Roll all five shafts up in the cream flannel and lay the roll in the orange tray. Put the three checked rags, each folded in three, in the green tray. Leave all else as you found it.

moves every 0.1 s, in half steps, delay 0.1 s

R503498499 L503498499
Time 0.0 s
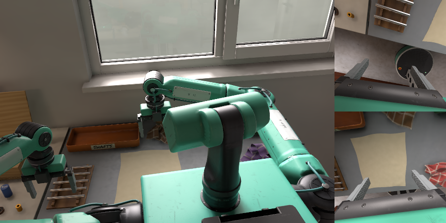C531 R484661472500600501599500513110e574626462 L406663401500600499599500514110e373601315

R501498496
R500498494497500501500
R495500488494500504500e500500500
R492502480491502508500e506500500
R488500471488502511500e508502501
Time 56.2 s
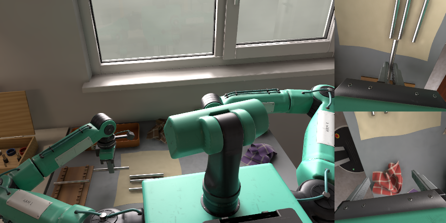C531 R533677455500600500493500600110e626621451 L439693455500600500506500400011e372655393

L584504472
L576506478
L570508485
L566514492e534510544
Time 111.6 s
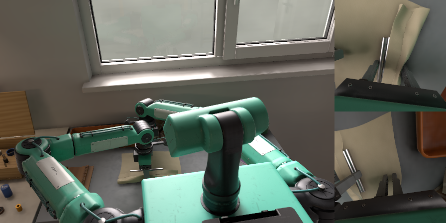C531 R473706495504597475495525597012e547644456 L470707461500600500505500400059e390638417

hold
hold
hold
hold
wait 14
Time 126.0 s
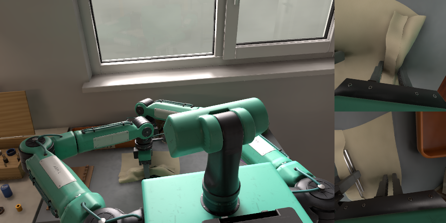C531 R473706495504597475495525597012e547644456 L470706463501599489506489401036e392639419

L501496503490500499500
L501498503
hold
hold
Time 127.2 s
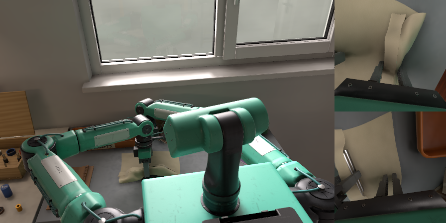C531 R473706495504597475495525597012e547644456 L470706463502599486505486401036e393639420

L501500492506500502500
R503502497 L501500492508500502500
L503498490508500501500e494492494
L503498490506500500500
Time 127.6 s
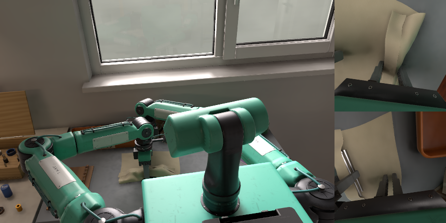C531 R473706495504597475495525597012e547644456 L470706462501600492505492400036e392639419

L502498492506500502500
L502500492506500502500
L502500492504500501500
L501498492502500501500
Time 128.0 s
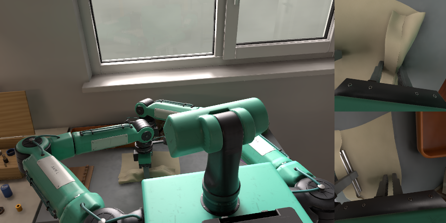C531 R473706495504597475495525597012e547644456 L470707460501600496505496400036e390638418

L502498494502500501500
L501498496502500501500
hold
hold
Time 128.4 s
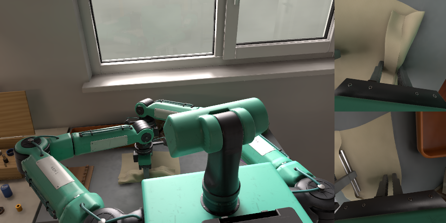C531 R473706495504597475495525597012e547644456 L470707460500600498505498400036e390637417

hold
hold
hold
hold
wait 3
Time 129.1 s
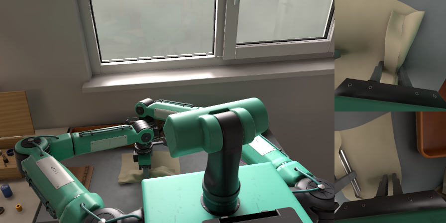C531 R473706495504597475495525597012e547644456 L470707460500600497505497400036e390637417

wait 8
L503498497
L502498492502500501500
L503498490
L502498492
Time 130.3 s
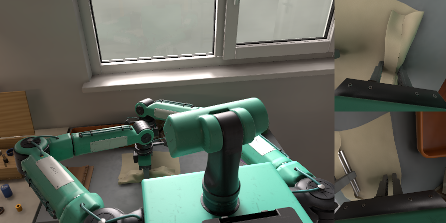C531 R473706495504597475495525597012e547644456 L470707459500600498505498400036e390637417

L502498492
R503498499 L502498501
hold
hold
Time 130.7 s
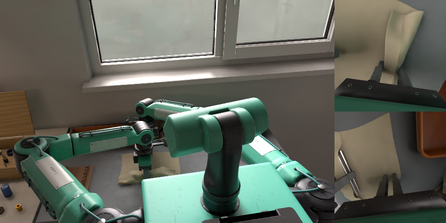C531 R473706495504597475495525597012e547644456 L470707459500600498506498400036e389638417

hold
hold
hold
L501498498500500500504
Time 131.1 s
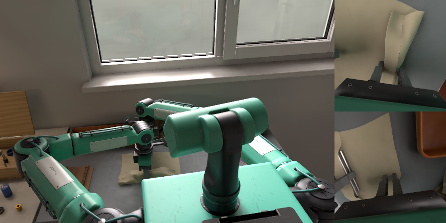C531 R473706495504597475495525597012e547644456 L470707459500600498506498400036e389638417

hold
hold
L503496499
L503494499
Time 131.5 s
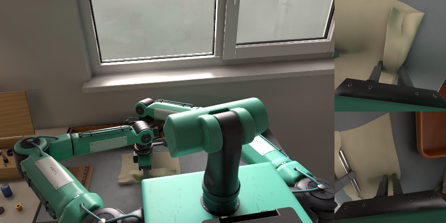C531 R473706495504597475495525597012e547644456 L470707459500600498505498400040e389638417

L503490499
L503488499
L501488498
L501492498500500500495
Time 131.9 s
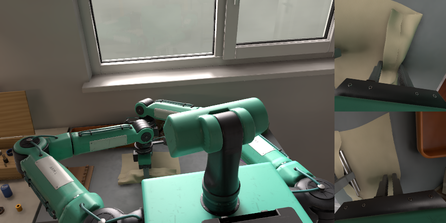C531 R473706495504597475495525597012e547644456 L470705459500600498506498400040e389637417

L503494499
L503496499
hold
L501498498502500501496
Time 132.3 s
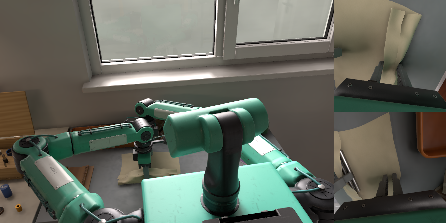C531 R473706495504597475495525597012e547644456 L470704459501600498506498400035e389636417

hold
hold
L503498499
L503498499500500500496
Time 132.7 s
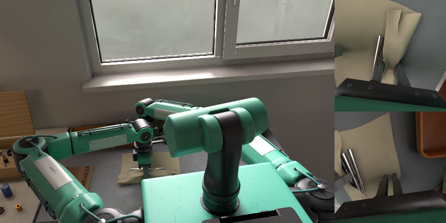C531 R473706495504597475495525597012e547644456 L470704459500600499506499400031e389636416

hold
hold
hold
hold
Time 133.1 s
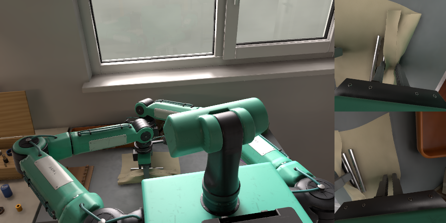C531 R473706495504597475495525597012e547644456 L470704459501600499506499400027e389636416

hold
L503496499
hold
hold
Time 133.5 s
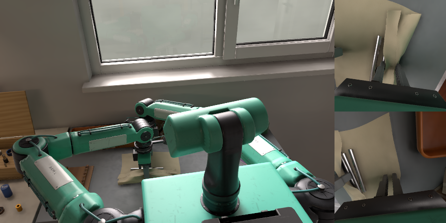C531 R473706495504597475495525597012e547644456 L470704459501600499506499400027e389636416

hold
L501498498499500502508
R503492497 L501494498
R505484497 L503488499500500500510
R509476499 L503480499
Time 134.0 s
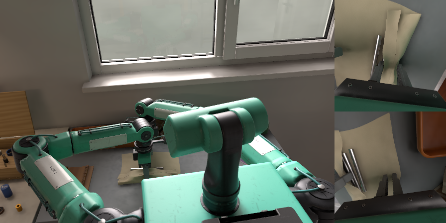C531 R473705495504597475495525597012e547644456 L470703459500600498506498400040e389636417

R516472501502504501508 L501472498500498500500
R534472505507512498500 L496464501500492500500
R552472508511522497509 L492458504500486500500
R560474511516528497500 L487460506500482500500
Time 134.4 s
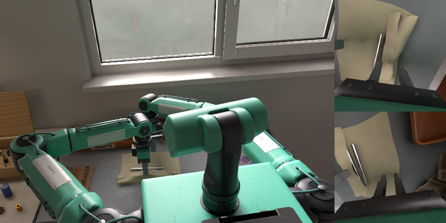C531 R478700496504597478501522598029e553641458 L469697459500600499510499400040e389634416

R558478510516532497503e571470514 L483466507500478500500
R542486505511532497500 L480480508500476500500
R524492504507528498503 L482492511499478502500e496490494
R516496503507526498500 L478498516499476502500
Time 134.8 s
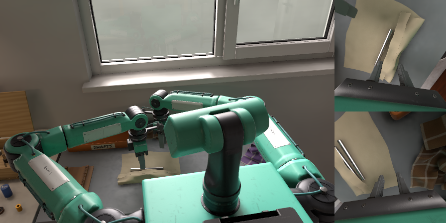C531 R488696498501599488524512596035e569635462 L465691461501600498526498403040e387631413

R516496503507528498503 L476498522500474500500
R515496500507528498500 L474500523500474500500
R515496500504526499500 L472500527501472503503
R513496500504526499500 L471500531501470503500
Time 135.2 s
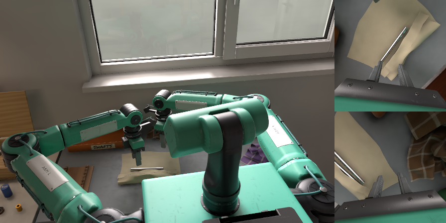C531 R491695499501600493544506590038e573633462 L460691466500600498544498410040e386631412

R512496502506526500504 L471500533502470501500
R510496501506526500500 L471500533502470501500
R510496501504526499500e509490499 L470500535502470501500
R509496499504526499500 L471500537500468500500
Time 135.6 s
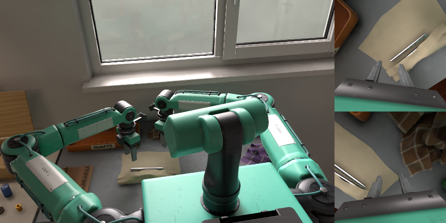C531 R493695500500600497561503579042e577632462 L453692474500600499564499423043e385631412

R507496498504528499503 L474500536500468500503
R507498498502528501500 L478500537501468503500
R506498500502526501500 L478502535501468503500e511498512
R506498500502526501500 L481502532502466501500e511498512
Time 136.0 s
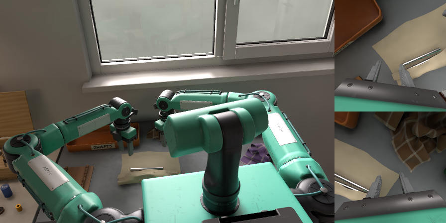C531 R494695500500600499576501565045e579630462 L447693483500600499580500441046e386632413

R504496499502528501500 L486500531502468501500e514500515
R503498499500528500500 L491502529502470501500
R503500499500528500500 L496502526502470501500
R501502498500528500500 L499506523500470500500
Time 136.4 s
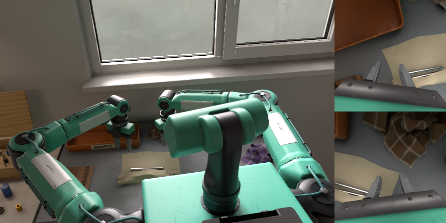C531 R495695500500600500588500547045e579629462 L444694490500600500592500462046e388631415

R499504497500528500500 L502510521500470500500
R494510498500530500500 L503514522502470501500
R492514499500530500500e484502499 L506516521502470501500
R492514499500528500500 L508518520500470500500
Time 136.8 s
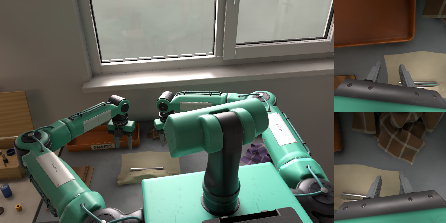C531 R493697500500600500596500527045e578630462 L444696495500600500599500484046e391633418

R490514499500528500500 L509518518500472500500
R492514499500524500500 L508516513500478500500
R494508498502516501500 L508512509502484501500
R499502497502508501500 L505504504502490501500
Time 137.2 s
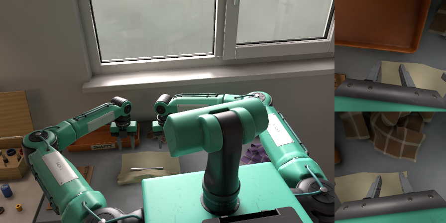C531 R491700500500600500600500508045e575631462 L445701499500600499600500503046e395635421

hold
hold
hold
R509504497 L503502497
R516508495 L503508490
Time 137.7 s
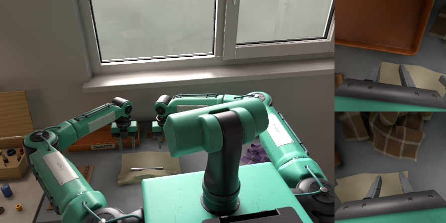C531 R491701500500600501600500506045e575631462 L446701499500600500600500506046e395636422

R519514493 L504512489e500502500
R516516495 L504514489
R511516497 L504514493
R505512497 L501514496
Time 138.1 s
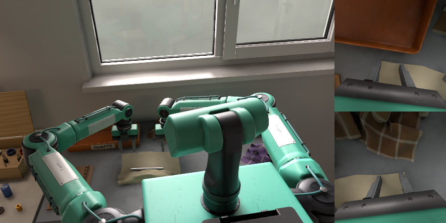C531 R494704499500600501600500506045e578632463 L446704497500600500600500506046e394636421

R501512498 L501512498
R501510498 L501510498
R503506497 L503508499
R503502497 L503504499
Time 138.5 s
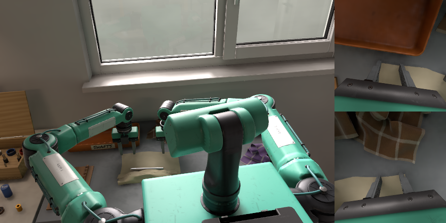C531 R494707499500600501600500506045e579634463 L446707497500600500600500506046e394637421

R503502499 L503500499500500500497
hold
hold
hold
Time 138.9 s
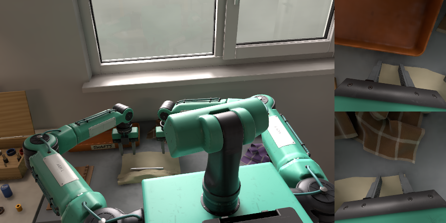C531 R495707499500600501600500506045e579634463 L446708497500600500600500506043e394638421

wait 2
L501502498
R501504498500500500490 L503502499499500502490
R499504497500500500490 L504502499499500502490
R496504499499500502490 L506502500500500500490
R496504499499500502490 L504502499500500500492
R494504498500500500490 L507502498499500502490
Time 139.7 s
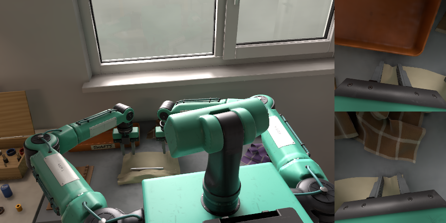C531 R494707499500600500600500506034e578635463 L447708497500600499600500506032e395638422

R494504498500500500490 L507502498499500502490
R494504498500500500490 L507502498500500500490
R496504499500500500492 L504502499502500501492
R496504499500500500493 L504504499501500503494
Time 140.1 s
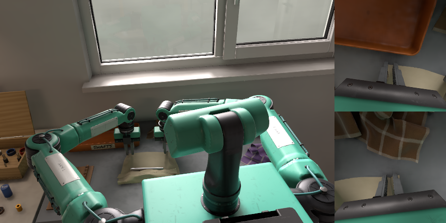C531 R492707499500600500600500506015e577635463 L448708497500600499600500506013e396638422

R497504497 L506504500499500502500
R497504497500500500495 L507504498
hold
R500504500
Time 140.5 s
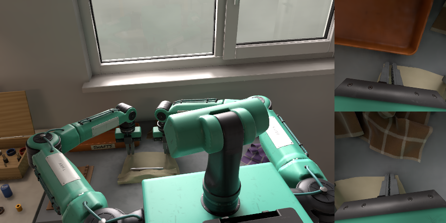C531 R491707499500600500600500506002e575635463 L449707497500600500600500506007e396638423

L503506499
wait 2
R501500498 L503502499
R501498498 L503498499
hold
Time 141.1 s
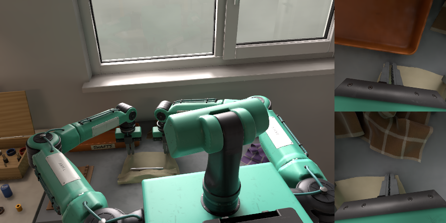C531 R491707499500600500600500506002e575635463 L449707497499600499600501506006e396638423

hold
L503498497500500500490
hold
hold
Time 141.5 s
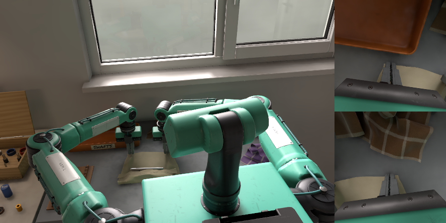C531 R491707499500600500600500506002e575635463 L450706497500600500600500506002e396638423

L501506498
hold
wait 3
R503494499 L501502496
R501492498 L500500494
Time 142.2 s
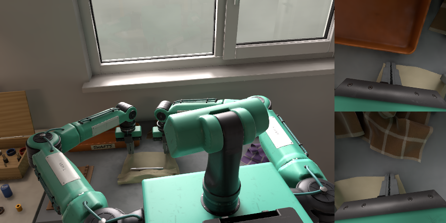C531 R491707499500600500600500506002e575635463 L450706497500600499600500506002e396638423

R501486496 L500496494502500501500
R502482494e494488500 L501492492
R504480495 L501486490
R504478493 L499478489
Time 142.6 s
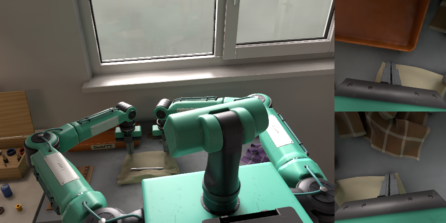C531 R491704498500600500600500506002e576633462 L450705496500600500600500506002e395637422

R503474490 L501474490
R503472490 L501472490e499486497
R504472489 L501470490e501480498
R504472487 L502470488e499488497
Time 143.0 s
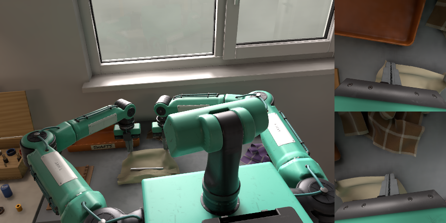C531 R491699497500600500600500506002e577630462 L450700494500600500600500506002e394635421

R504474487 L502472488e499490497
R502474488 L502474486
R502476486 L502474486
R505476485 L503476484
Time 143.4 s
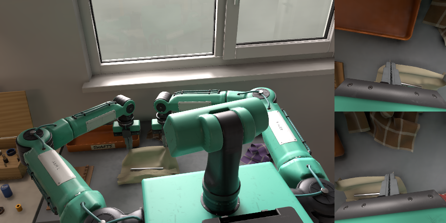C531 R491693494500600500600500506002e578627462 L450694492500600500600500506002e393631419

R505476483 L502476482
R504476480 L502476482
R504476480 L502476482
R504478480 L502478480
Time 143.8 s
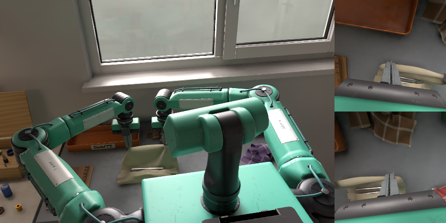C531 R491688491500600500600500505002e579624462 L450689488500600500600500506002e391629417

R504480480 L502480480
R505480478 L502480480
R505482478e503486497 L502482480
R505482478 L503482478
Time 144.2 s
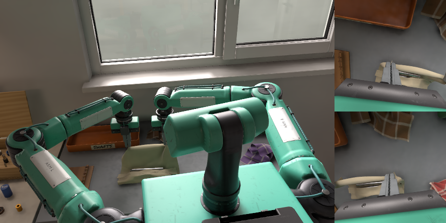C531 R492684486499600500600501506002e581622461 L450685484500600500600500506002e389627415

R504484476 L504484476
R504484476 L504484476
R505484477 L502484475
R506486475 L502486473
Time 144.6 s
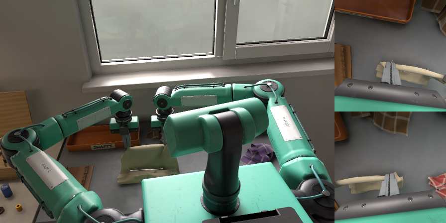C531 R492681482500600500600500506002e582619460 L450682479500600500600500506002e387626412

R505488472 L502488473e496490492
R504488474 L504488474
R504488474 L504488474
R504490474 L502490473
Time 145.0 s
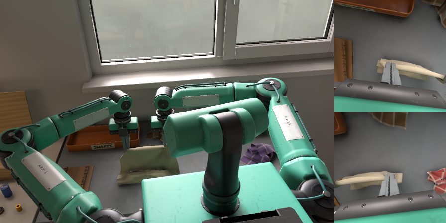C531 R492679476499600500600501505002e584617460 L451680474500600500600500506002e385624410

R505492472 L502492473
R504492474 L502494473
R505494478e499490497 L503494478
R505496485 L503496484
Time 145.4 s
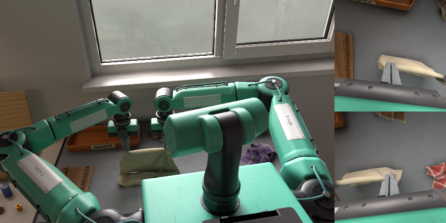C531 R492677471499600500600501506002e585616460 L451679468500600500600500506002e382624407

R504498489 L501496490
R504498495 L501498496
hold
hold
